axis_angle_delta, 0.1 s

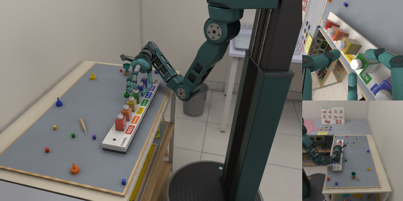R 408 -32 110, 22 74 -63, -18 -61 -77, 52, tips 0 -34 152, 30 17 153, -30 17 153. Base. Camera 350 1000 706, 0 -84 -54, -100 1 -1

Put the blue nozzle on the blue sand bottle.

position: 0.0 0.0 2.3; gripper: 5.2; thumb: 0.0 0.0 0.0; index: 0.1 0.0 0.1; middle: 0.0 0.0 0.1
base: 0.0 0.0 0.0
